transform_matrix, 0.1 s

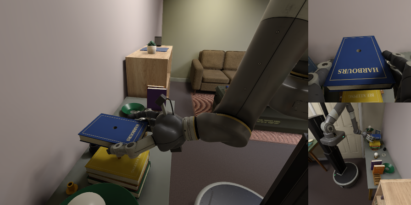R 494 409 219, 90 26 -35, 24 -97 -8, 108, tips 0 -67 176, 30 61 178, 0 64 178, -30 95 176. Base. Camera 248 660 510, 47 -75 -46, -85 -53 2
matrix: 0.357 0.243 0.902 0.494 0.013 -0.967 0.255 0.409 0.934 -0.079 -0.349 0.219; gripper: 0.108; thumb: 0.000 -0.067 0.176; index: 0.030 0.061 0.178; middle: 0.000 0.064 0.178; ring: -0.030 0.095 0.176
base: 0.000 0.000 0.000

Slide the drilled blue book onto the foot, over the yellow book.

matrix: 0.361 0.252 0.898 0.494 0.003 -0.963 0.269 0.408 0.932 -0.094 -0.349 0.211; gripper: 0.094; thumb: 0.000 -0.034 0.175; index: 0.030 0.035 0.176; middle: 0.000 0.034 0.176; ring: -0.030 0.096 0.176
